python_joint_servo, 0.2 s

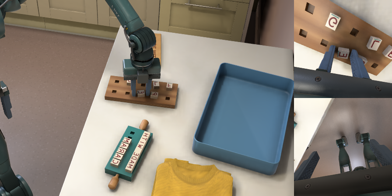R joints 119 3 -91 78 -62 96 -104, 412 57 325, 0 0 -100, 0 -100 0, 110. L joints 15 103 -48 96 -78 57 -36, 301 575 32, 0 0 -100, 52 86 0, 33. Torso joints 364. Camera 1152 -94 1120, -54 44 -72, 60 80 4
right.servo_j([2.075, 0.057, -1.591, 1.355, -1.079, 1.684, -1.820])
right.gripper.move(0.110)
left.servo_j([0.268, 1.804, -0.837, 1.674, -1.367, 0.998, -0.630])
left.gripper.move(0.033)
torso.move(0.364)

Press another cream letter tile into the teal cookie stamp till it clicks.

left.servo_j([0.268, 1.805, -0.838, 1.674, -1.368, 0.996, -0.629])
